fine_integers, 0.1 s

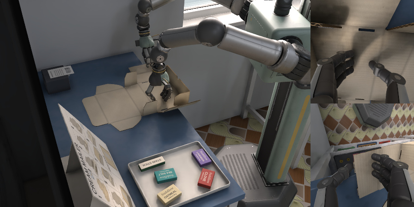R 559 -331 817, -12 35 -93, -29 88 38, 44, tips 0 -32 145, 23 30 146, 0 30 147, -23 30 146. L 545 -16 819, -1 0 -100, 95 30 -1, 33, tips 0 24 143, 23 -27 146, 0 -26 145, -23 -27 145. Base. Camera 717 1273 1820, -9 -78 -62, -99 11 1
55880,-33125,81687,4735,-29813,-5783,4436,0,-3188,14507,2303,2964,14628,0,3018,14664,-2303,2988,14648,54525,-1649,81920,-18565,-25254,131,3295,0,2430,14309,2303,-2670,14551,0,-2635,14548,-2303,-2714,14548,0,0,0

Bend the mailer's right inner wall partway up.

55809,-32740,81879,4724,-29825,-5796,4412,0,-3185,14497,2303,2929,14616,0,3080,14664,-2303,2999,14641,54487,-1524,80547,-18500,-25285,-2,3764,0,2853,14494,2303,-2755,14645,0,-2716,14641,-2303,-2695,14637,-3,6,1
